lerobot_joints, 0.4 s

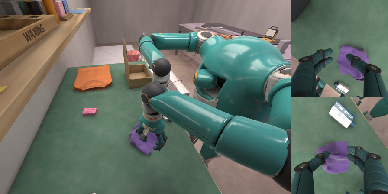R joints 99 36 -75 109 -89 87 135, 375 5 118, -1 0 -100, -75 67 1, 43, tips 0 -34 146, 12 26 147, -12 26 147. L joints 96 61 -80 107 -86 82 24, 457 169 118, 0 1 -100, 75 -66 0, 34, tips 0 26 146, 12 -25 147, -12 -25 147. Torso joints 466. Base. Camera 555 461 585, -19 -76 -62, -97 23 1
{"right_j1.pos": 98.7, "right_j2.pos": 36.3, "right_j3.pos": -75.3, "right_j4.pos": 108.8, "right_j5.pos": -89.0, "right_j6.pos": 86.9, "right_j7.pos": 134.8, "right_grip.pos": 34, "right_thumb_x.pos": 0.0, "right_thumb_y.pos": -34.1, "right_thumb_z.pos": 145.9, "right_index_x.pos": 11.5, "right_index_y.pos": 26.2, "right_index_z.pos": 146.8, "right_middle_x.pos": -11.5, "right_middle_y.pos": 26.2, "right_middle_z.pos": 146.8, "left_j1.pos": 95.9, "left_j2.pos": 61.5, "left_j3.pos": -79.8, "left_j4.pos": 106.7, "left_j5.pos": -85.8, "left_j6.pos": 82.2, "left_j7.pos": 24.3, "left_grip.pos": 27, "left_thumb_x.pos": 0.0, "left_thumb_y.pos": 26.1, "left_thumb_z.pos": 145.6, "left_index_x.pos": 11.5, "left_index_y.pos": -24.9, "left_index_z.pos": 146.7, "left_middle_x.pos": -11.5, "left_middle_y.pos": -24.9, "left_middle_z.pos": 146.7, "t1.pos": 466.4, "forward.pos": 0.0, "left.pos": 0.0, "turn_left.pos": 0.0}

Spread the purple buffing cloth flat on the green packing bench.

{"right_j1.pos": 97.5, "right_j2.pos": 31.7, "right_j3.pos": -77.2, "right_j4.pos": 106.0, "right_j5.pos": -91.9, "right_j6.pos": 85.3, "right_j7.pos": 137.5, "right_grip.pos": 27, "right_thumb_x.pos": 0.0, "right_thumb_y.pos": -27.4, "right_thumb_z.pos": 145.9, "right_index_x.pos": 11.5, "right_index_y.pos": 24.6, "right_index_z.pos": 146.9, "right_middle_x.pos": -11.5, "right_middle_y.pos": 24.6, "right_middle_z.pos": 146.9, "left_j1.pos": 94.4, "left_j2.pos": 56.9, "left_j3.pos": -80.9, "left_j4.pos": 104.2, "left_j5.pos": -88.5, "left_j6.pos": 80.5, "left_j7.pos": 25.9, "left_grip.pos": 27, "left_thumb_x.pos": 0.0, "left_thumb_y.pos": 26.0, "left_thumb_z.pos": 145.7, "left_index_x.pos": 11.5, "left_index_y.pos": -25.2, "left_index_z.pos": 146.9, "left_middle_x.pos": -11.5, "left_middle_y.pos": -25.2, "left_middle_z.pos": 146.9, "t1.pos": 466.4, "forward.pos": 0.0, "left.pos": 0.0, "turn_left.pos": 0.0}
